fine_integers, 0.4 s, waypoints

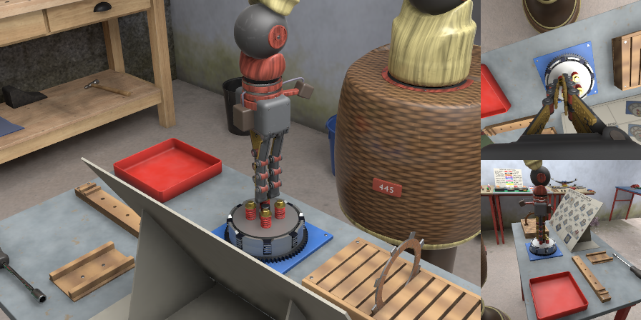R 452 -131 94, 0 0 -100, 41 91 0, 6. Camera 1154 331 620, -71 -51 -49, -57 82 -3
45159,-13062,9437,6505,30732,59,628

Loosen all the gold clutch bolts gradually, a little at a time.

45328,-13075,9383,-6425,30785,72,31
